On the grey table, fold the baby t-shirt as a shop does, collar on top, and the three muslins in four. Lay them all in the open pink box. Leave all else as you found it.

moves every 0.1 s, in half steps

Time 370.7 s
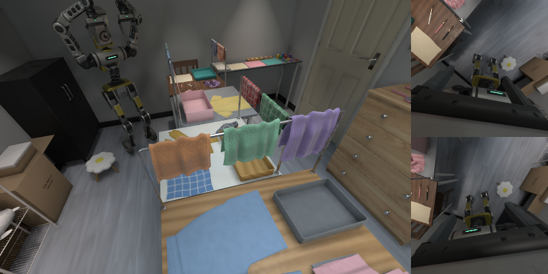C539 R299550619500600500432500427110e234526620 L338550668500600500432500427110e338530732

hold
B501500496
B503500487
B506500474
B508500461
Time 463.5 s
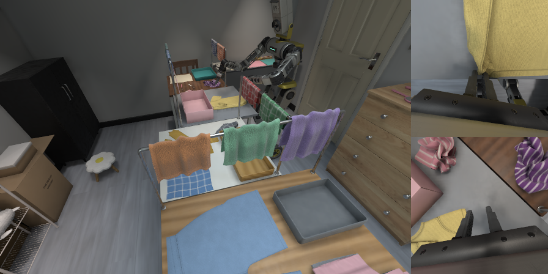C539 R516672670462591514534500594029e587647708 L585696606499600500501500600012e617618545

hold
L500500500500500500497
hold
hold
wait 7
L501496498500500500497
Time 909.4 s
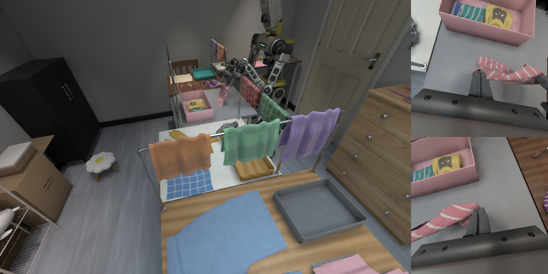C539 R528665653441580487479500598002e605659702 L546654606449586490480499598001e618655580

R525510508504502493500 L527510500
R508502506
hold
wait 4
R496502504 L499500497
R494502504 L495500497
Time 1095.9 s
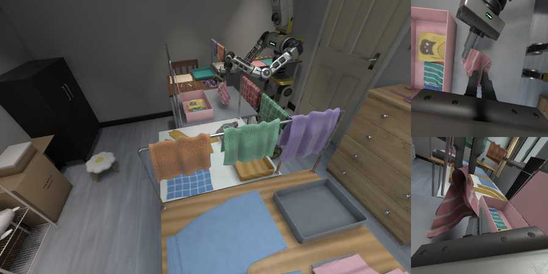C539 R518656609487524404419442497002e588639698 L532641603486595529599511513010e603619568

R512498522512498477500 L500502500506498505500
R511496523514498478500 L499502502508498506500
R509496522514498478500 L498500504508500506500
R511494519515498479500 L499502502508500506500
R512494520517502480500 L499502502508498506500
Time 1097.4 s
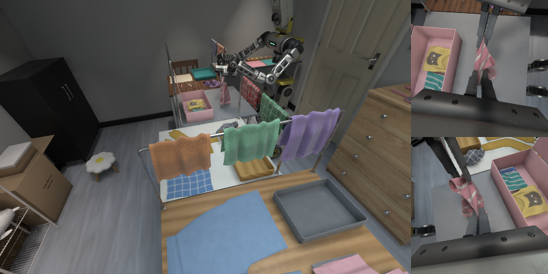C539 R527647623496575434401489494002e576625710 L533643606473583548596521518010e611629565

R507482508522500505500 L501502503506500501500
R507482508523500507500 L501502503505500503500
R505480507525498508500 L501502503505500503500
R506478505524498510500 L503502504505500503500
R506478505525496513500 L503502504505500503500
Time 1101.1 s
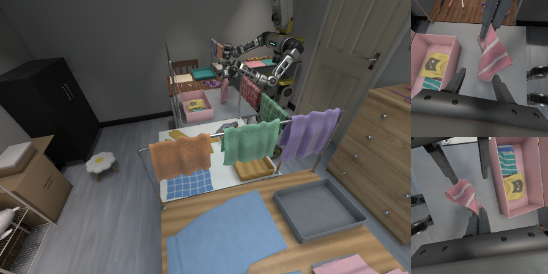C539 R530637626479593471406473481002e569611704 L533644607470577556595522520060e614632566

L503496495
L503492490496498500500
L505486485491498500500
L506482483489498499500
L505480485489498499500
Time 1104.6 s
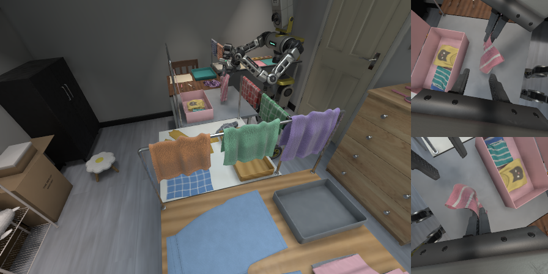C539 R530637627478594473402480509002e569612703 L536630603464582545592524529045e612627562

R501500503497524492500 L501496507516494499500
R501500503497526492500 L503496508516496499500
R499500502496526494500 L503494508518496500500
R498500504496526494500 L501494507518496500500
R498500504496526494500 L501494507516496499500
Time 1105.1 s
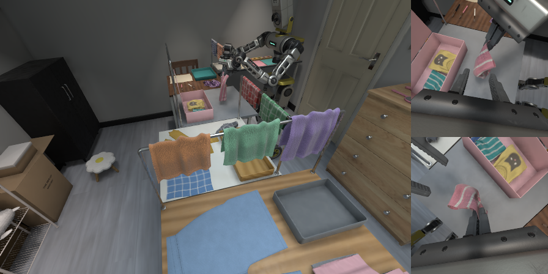C539 R530637628478595476407487534002e570613701 L537628605462574556591519537045e614631563

R499500502496524494500 L501494507516494499500
R501500503497524492500 L503494508516494499500
R501500503497526492500 L503494508515496501500
R499500502496526494500 L501496507515496501500
R499500502496524494500 L501494507516494499500
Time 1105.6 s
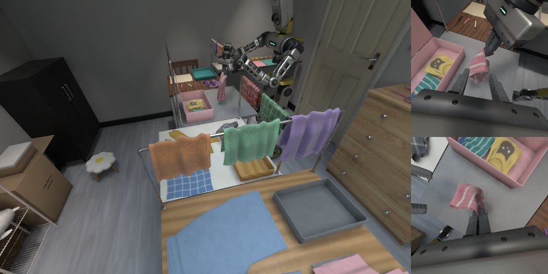C539 R529637628479595478417495555002e570614700 L537627607459565564589512544045e617634565

R499500502496524494500 L503494508516494499500
R499500502496522494500 L502496505513496500500
R501500503498516495500 L500496504512498499500
R499500502499510497500 L500498504507498499500
R500500500498508499500 L501500503504498500500
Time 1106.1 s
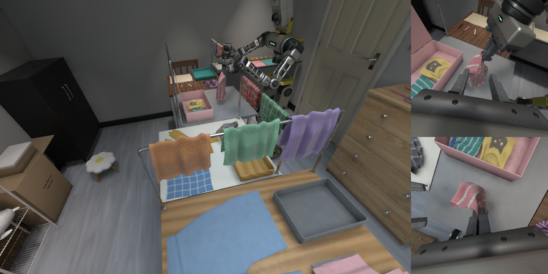C539 R529637629480596479427500568002e571614698 L537626609457558570588507548045e619637566

hold
hold
hold
hold
hold
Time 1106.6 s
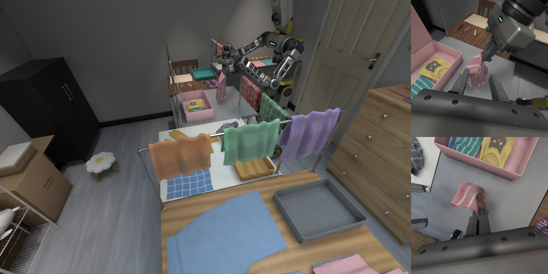C539 R529637629480596479427500569002e571615698 L538626609457557570587507548045e619637566

hold
hold
hold
hold
hold
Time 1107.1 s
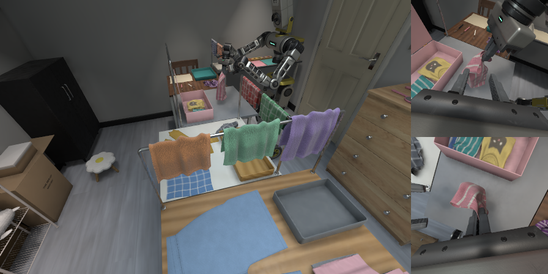C539 R529637629480596479427500569002e571615698 L538626609457557570587507548045e619637566

hold
hold
hold
L500500500499500502494
L500500500498500504500
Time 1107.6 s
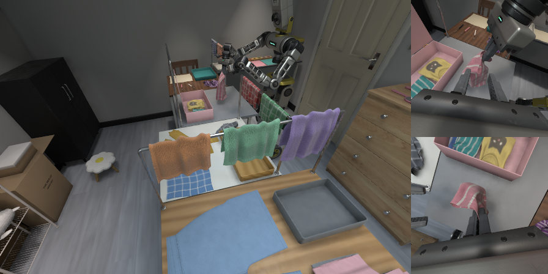C539 R529637629480596479427500569002e571615698 L538626609457557570587508548039e619637566

L501502503497498505496
L501504503496496507500
L501504503495494511500
L501504503491492513500
L503504504490492515500
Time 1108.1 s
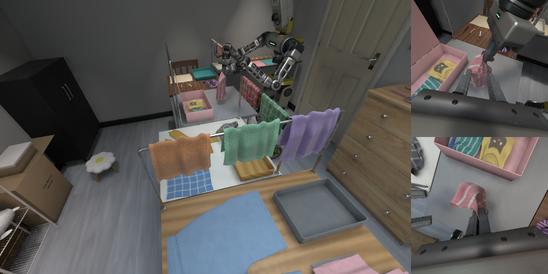C539 R529637629480596479427500569002e571615698 L538627610448557564583519552035e622640567

L503506504491492518500e521520508
L501506503491492518500
L501506503491490518500
L503506504491490518500
L503506504491492518500
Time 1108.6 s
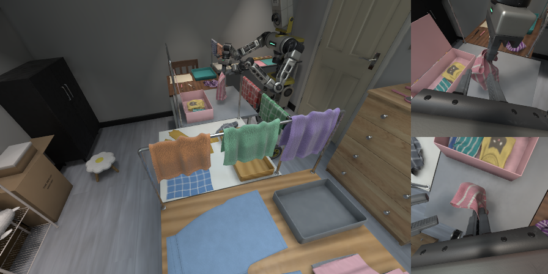C539 R529637629480596479427500569002e571615698 L538628611433552554574537556035e629645568

L501506503489492517500
L500506504490490515500
L502506505492490516500
L503506504491492518500
L503506504491492518500
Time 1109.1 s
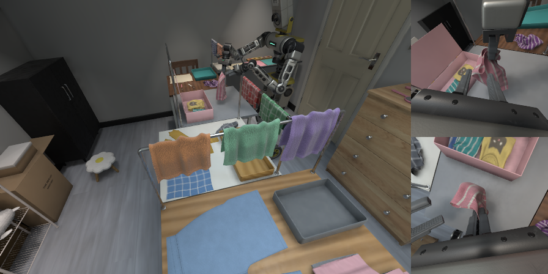C539 R529637629480596479427500569002e571615698 L539630612421544543562554557035e636649570

L503506504491490518500
L502506505491490518500
L500506504489492517500
L501506503489492517500
L503508504491490518500
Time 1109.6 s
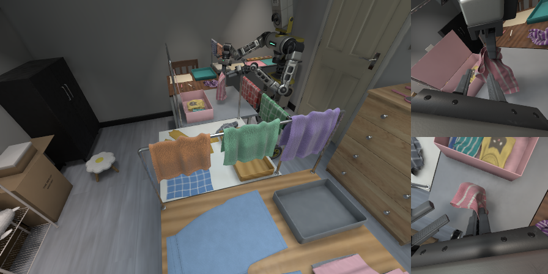C539 R529637629480596479427500569002e571615698 L539632613411534532546569556035e643653574

L503506504492492516500
L501504503493492514500
L501504503494494512500
L501504503495496509500
L500502500497496505500
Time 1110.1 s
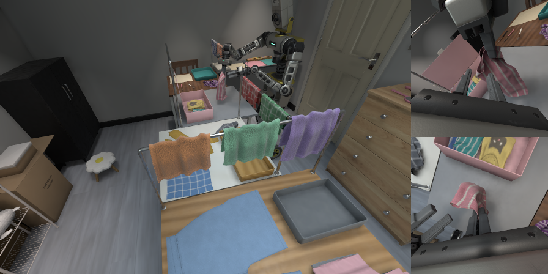C539 R529637629480596479427500569002e571615698 L540633613406525525535577554035e649656579

L500502500498498504500
hold
L500502500
hold
hold
L497500501
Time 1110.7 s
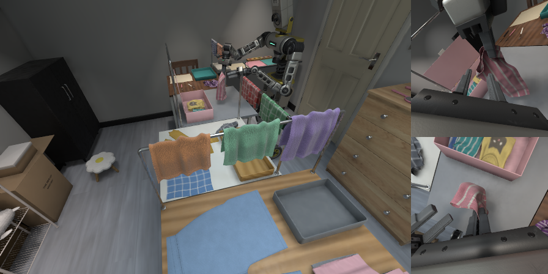C539 R529637629480596479427500569002e571615698 L540633614406524524533577554035e650656580

L492502503
L486504506
L481504506e486500515
L478506507
L478506507
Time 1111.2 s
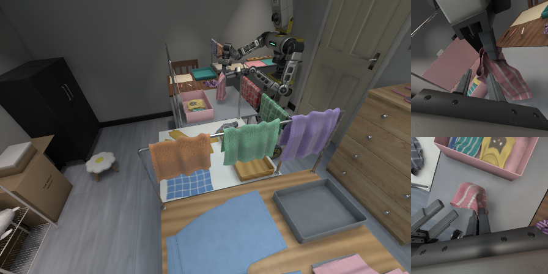C539 R529637629480596479427500569002e571615698 L535634615406524524533577554035e647656582

L478506507
L478506507
L478506507
L481506506
L485506504
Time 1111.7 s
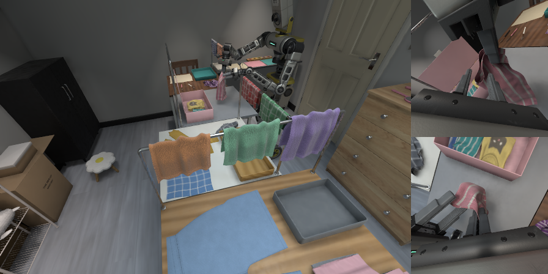C539 R529637629480596479427500569002e571615698 L530636617406524524533577554035e643656584

L490502502
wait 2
L500500500
hold
L500500500500500500497
L500500500500500500496
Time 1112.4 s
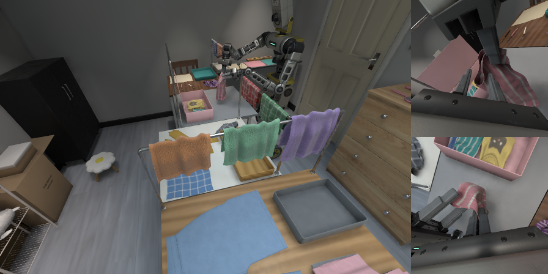C539 R529637629480596479427500569002e571615698 L528636617406524524533577554034e642656584

hold
L500500500500500500497
hold
L500500500500500500497
hold
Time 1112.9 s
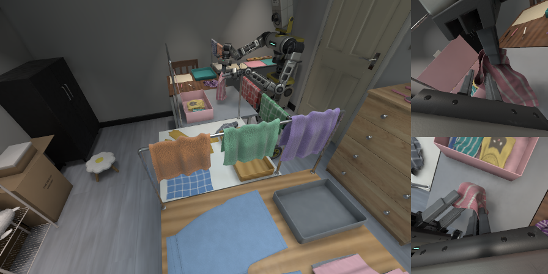C539 R529637629480596479427500569002e571615698 L528636617406524524533577554025e642656584

L500500500500500500497
hold
L500500500500500500497
hold
L500500500500500500497
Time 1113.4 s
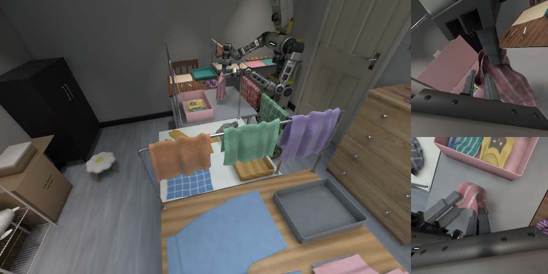C539 R529637629480596479427500569002e571615698 L528636617406524524533577554019e642656584

hold
L500500500500500500497
hold
L500500500500500500497
hold
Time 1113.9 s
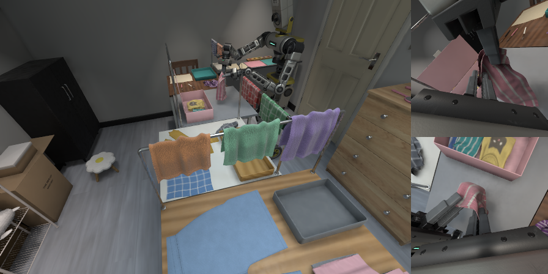C539 R529637629480596479427500569002e571615698 L528636617406524524533577554010e642656584

L500500500500500500497
hold
L500500500500500500497
hold
hold
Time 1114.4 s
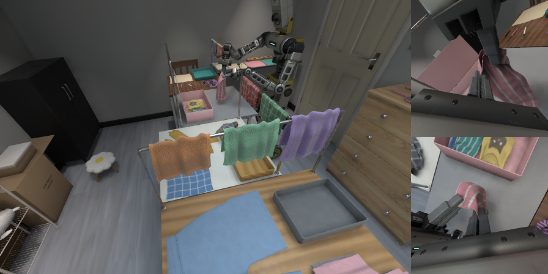C539 R529637629480596479427500569002e571615698 L528636617406524524533577554002e642656584

hold
hold
L500500500500500500508
hold
hold
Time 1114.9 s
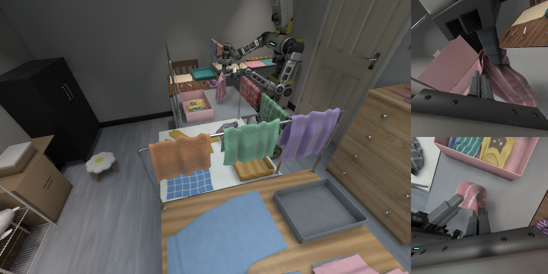C539 R529637629480596479427500569002e571615698 L528636617406524524533577554002e642656584

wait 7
L500500500500500500504
hold
hold
hold
hold
hold
R500500500500498500500
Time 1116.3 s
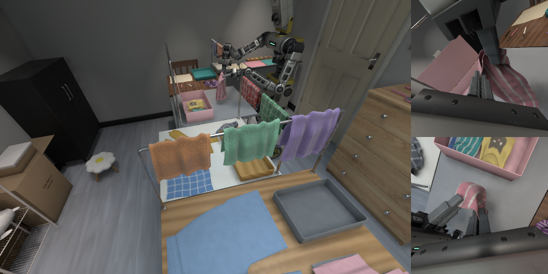C539 R529637629480596479427500569002e571615698 L528636617406524524533577554002e642656584

R500500500500496500500 L501500498499502497500
R500500500502496501500
R500500500502494501500 L501500498502504496500
R500500500501492503500 L501502498502506496500
R500500500501490503500 L500502496500506496500
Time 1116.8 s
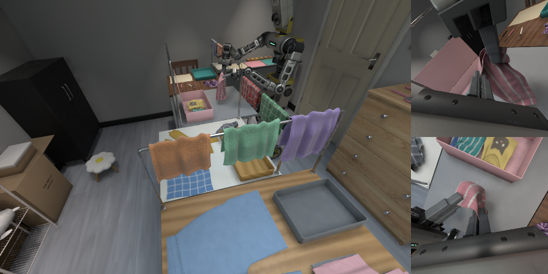C539 R529637629480596478423498564002e571614699 L528637616408527527538576553002e641655581

R500500500501488503500 L502500496501506494500
R499498502503488504500 L502500496502506492500
R502500501503486504500 L504500497500508491500
R502500501503486504500 L504502496500510491500
R502500501503486504500 L504502496500508491500
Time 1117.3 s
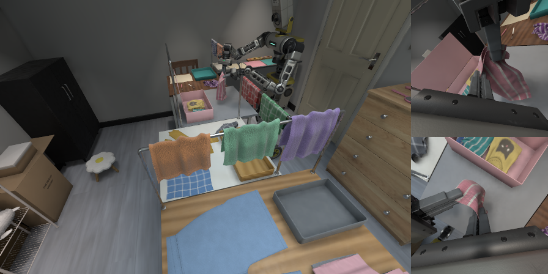C539 R530637629479595478416494554002e571614700 L529637615412533534547572550002e638652575

R502500501503484504500 L502502496500508491500
R502500501503484504500 L504500497501508489500
R502500501503484504500 L504502497501508489500
R502500501503484504500 L504500496501508489500
R502500501502486505500 L504502496499508488500
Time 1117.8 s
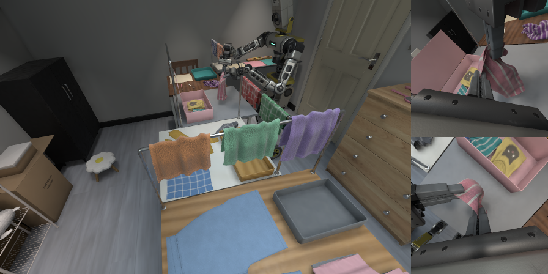C539 R530637629479595477409490540002e570614701 L530637615419542541558567547002e635649570

R502498501502486505500 L504502496499506488500
R501500503503484504500 L504502497500506487500
R501500503501484503500 L504500497500506487500
R501500503501486503500 L506500496500508487500
R504500502503486504500 L506500496499508484500
